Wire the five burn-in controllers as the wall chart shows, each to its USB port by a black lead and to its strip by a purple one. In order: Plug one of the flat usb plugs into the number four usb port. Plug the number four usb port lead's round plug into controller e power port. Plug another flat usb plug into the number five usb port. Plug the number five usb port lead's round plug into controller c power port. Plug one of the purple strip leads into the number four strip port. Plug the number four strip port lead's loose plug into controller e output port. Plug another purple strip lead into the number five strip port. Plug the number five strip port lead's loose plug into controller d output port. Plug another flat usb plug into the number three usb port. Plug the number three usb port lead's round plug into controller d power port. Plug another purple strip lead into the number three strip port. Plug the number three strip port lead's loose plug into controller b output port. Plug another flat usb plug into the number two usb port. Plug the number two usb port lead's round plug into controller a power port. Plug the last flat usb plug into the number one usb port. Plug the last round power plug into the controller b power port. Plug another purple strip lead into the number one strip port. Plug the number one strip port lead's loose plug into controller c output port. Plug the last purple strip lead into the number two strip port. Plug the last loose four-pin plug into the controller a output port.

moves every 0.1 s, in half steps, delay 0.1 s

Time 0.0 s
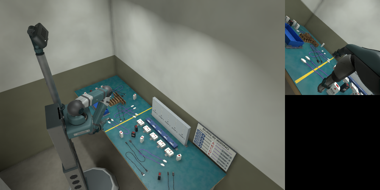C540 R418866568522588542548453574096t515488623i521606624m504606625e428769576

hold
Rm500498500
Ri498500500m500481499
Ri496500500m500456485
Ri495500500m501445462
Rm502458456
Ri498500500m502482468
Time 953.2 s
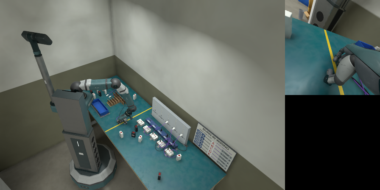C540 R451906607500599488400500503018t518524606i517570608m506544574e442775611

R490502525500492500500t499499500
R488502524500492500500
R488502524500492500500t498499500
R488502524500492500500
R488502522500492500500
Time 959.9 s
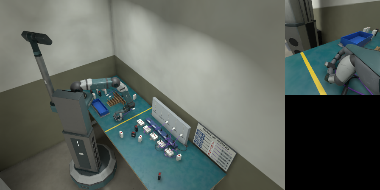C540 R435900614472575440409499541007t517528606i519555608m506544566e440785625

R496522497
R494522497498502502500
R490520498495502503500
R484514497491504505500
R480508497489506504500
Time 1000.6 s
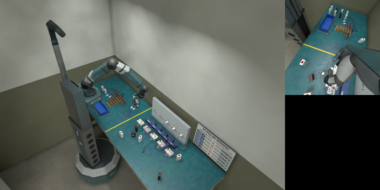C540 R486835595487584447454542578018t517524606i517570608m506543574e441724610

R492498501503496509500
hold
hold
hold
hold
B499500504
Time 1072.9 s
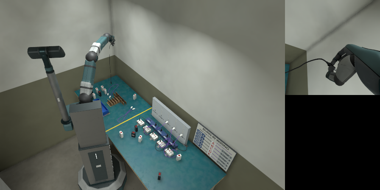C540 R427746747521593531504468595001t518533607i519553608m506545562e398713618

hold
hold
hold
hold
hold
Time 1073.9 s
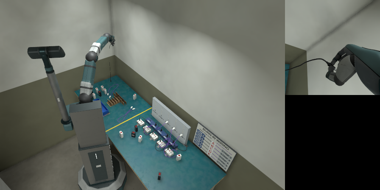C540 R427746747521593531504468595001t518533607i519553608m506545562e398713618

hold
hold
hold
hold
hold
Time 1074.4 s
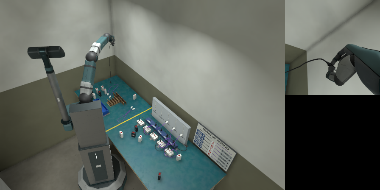C540 R427746747521593531504468595001t518533607i519553608m506545562e398713618

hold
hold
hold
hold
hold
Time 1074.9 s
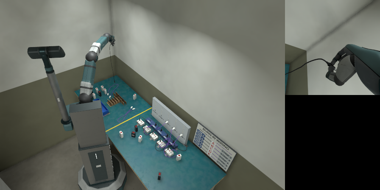C540 R427746747521593531504468595001t518533607i519553608m506545562e398713618

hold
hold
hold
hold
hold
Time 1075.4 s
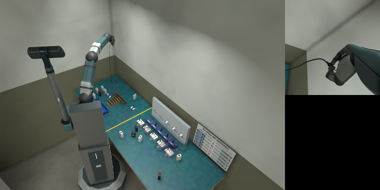C540 R427746747521593531504468595001t518533607i519553608m506545562e398713618

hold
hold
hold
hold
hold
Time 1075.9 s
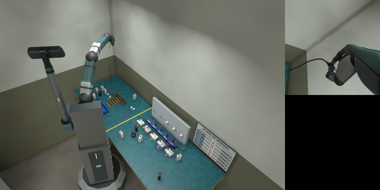C540 R427746747521593531504468595001t518533607i519553608m506545562e398713618

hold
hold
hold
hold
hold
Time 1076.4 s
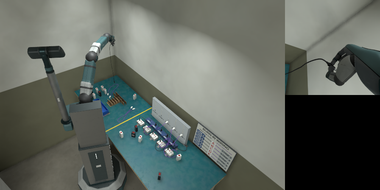C540 R427746747521593531504468595001t518533607i519553608m506545562e398713618

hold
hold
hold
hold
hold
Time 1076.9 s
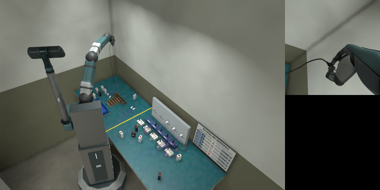C540 R427746747521593531504468595001t518533607i519553608m506545562e398713618

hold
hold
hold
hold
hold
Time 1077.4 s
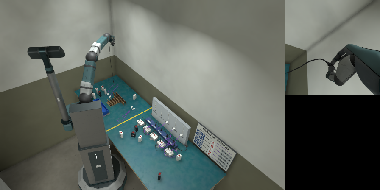C540 R427746747521593531504468595001t518533607i519553608m506545562e398713618

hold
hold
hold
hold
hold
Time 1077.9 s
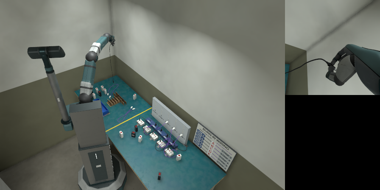C540 R427746747521593531504468595001t518533607i519553608m506545562e398713618

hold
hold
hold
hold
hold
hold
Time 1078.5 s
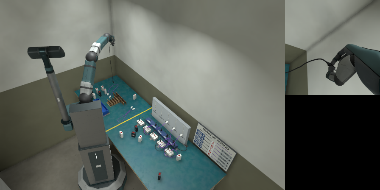C540 R427746747521593531504468595001t518533607i519553608m506545562e398713618

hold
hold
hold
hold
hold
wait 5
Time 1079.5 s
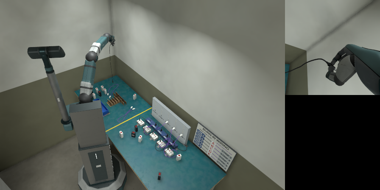C540 R427746747521593531504468595001t518533607i519553608m506545562e398713618

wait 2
R504500499502502502500
R509498497503506507500
R517498497502510511500
R525498494504514515500
R532500491505520521500
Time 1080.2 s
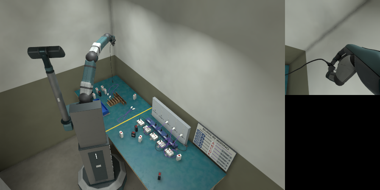C540 R429746746518593531511467594001t518533607i519553608m506545562e399713617

R536498490506524523500
R538498488508524524500
R538498488508524524500
R539498486508524524500
R539500486508524524500
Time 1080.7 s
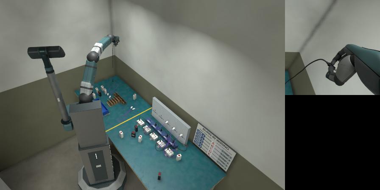C540 R438745744504594535537466586001t518533607i519553608m506545562e401712615

R541500484508524524500
R539498484508524526500
R539498484508524524500
R539498484508524524500
R537498484510524524500
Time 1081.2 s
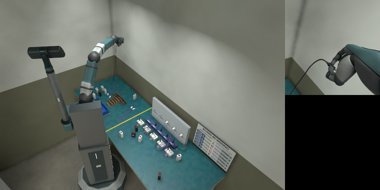C540 R447745740492590543562471573001t518533607i519553608m506545562e404711612

R537500484510524524500
R533500485509520520500
R529500486507518517500
R520500491504512513500
R513500494503508507500
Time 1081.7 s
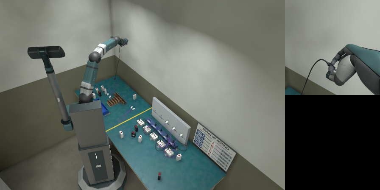C540 R455745737484584552579479558001t518533607i519553608m506545562e406710610

R507500497502504502500
hold
hold
hold
hold
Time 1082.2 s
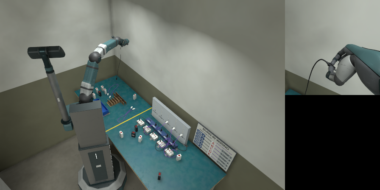C540 R456745736484583553581480556001t518533607i519553608m506545562e406710610

B497500501
B492500502
B486500505
B480500507
B475500509
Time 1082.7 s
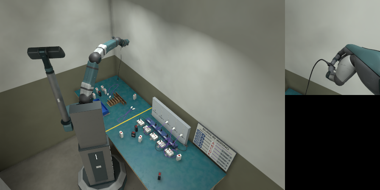C540 R457745733484583553580480556001t518533607i519553608m506545562e407710605

R500498498 B470500511
B465499513
B460499514
B456499514
B452499514
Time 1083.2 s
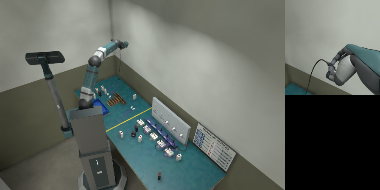C540 R454745718482583552578480559001t518533607i519553608m506545562e410710587

B447499516
B443499516
B439498517
B436498517
B433498517
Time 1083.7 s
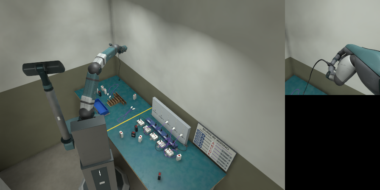C540 R452745696479583551575480563001t518533607i519553608m506545562e414710565

B431499516
B429498518
B427498519
B425498519
B424499518
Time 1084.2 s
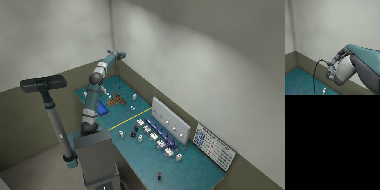C540 R451744665476583550570480568001t518533607i519553608m506545562e422710532

B423498519
R498500500 B423498520
R496500501 B422498520
B423499519
B424499519
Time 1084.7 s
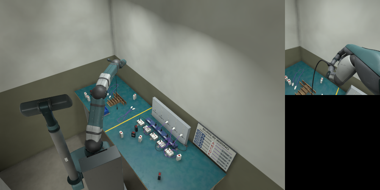C540 R454745627472583548565480574001t518533607i519553608m506545562e437710488

R502500500 B426498520
R498502502500500500500t498504497 B427498520
B429499517
R502500500 B430499516
B433499518
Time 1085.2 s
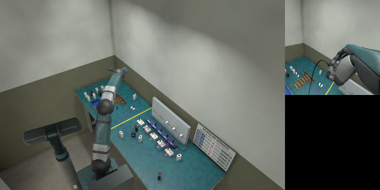C540 R460745594469583546560480578001t517534607i519553608m506545562e452710455

B437499518
B440499516
B443499515
B447499513
B452499513
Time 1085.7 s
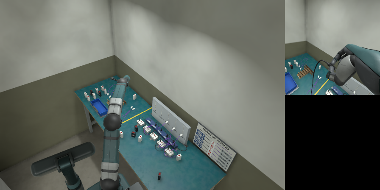C540 R466744567466583544555480581001t517534607i519553608m506545562e466710429

B456499511
B460499510
B465499508
B470500507
B476500505
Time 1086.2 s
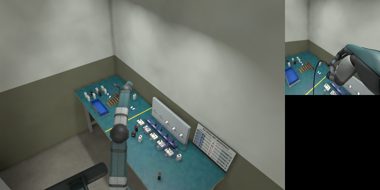C540 R470744549464583542551480583001t517534607i519553608m506545562e475710412

R497502504 B481500505
B486500505
B492500503
B495500501
B489500495
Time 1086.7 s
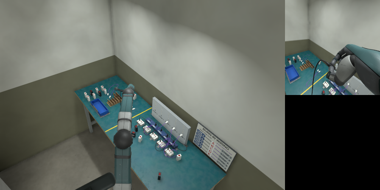C540 R473744543464583542551480584001t517534607i519553608m506545562e479710407

B475500486
B460501475
R512492490t500504498 B449501467
B446502465
B449501468
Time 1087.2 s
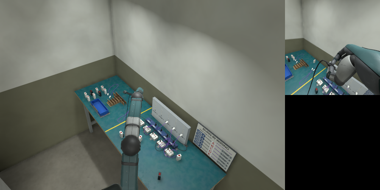C540 R494744531466583544556480581001t517534607i519553608m506545562e491710395

B460501475
B474500484
R495502505
hold
R495504505
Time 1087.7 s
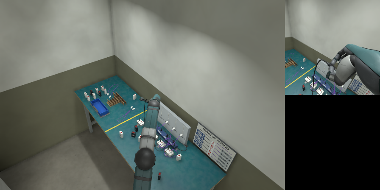C540 R519744515470583547562480576001t517534607i519553608m506545562e505710381

hold
hold
hold
hold
hold
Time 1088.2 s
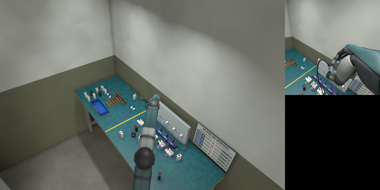C540 R518744516470583546562480576001t517534607i519553608m506545562e505710381

hold
hold
hold
hold
hold
